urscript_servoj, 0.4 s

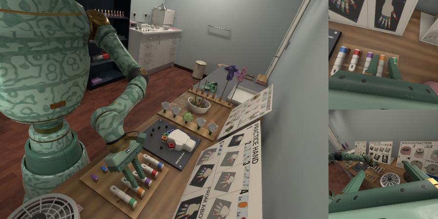R joints -37 53 60 130 -69 59 -65, 370 -356 361, 69 70 -20, 72 -70 5, 110. L joints 67 7 -82 77 52 -96 -70, 595 18 83, 61 10 -78, 15 -99 -1, 29. Torso joints 344. Base. Camera 802 -255 572, -44 73 -53, 78 60 18
servoj([-0.6468, 0.9335, 1.0498, 2.2666, -1.2125, 1.0367, -1.1398]) # right
rq_move(0) # right
servoj([1.1780, 0.1304, -1.4281, 1.3425, 0.9098, -1.6722, -1.2228]) # left
rq_move(189) # left
set_torso([0.344])
set_base([0.000, 0.000, 0.0000])

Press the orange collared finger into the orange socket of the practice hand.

servoj([1.1397, 0.1110, -1.4662, 1.2636, 0.8337, -1.5669, -1.2419]) # left
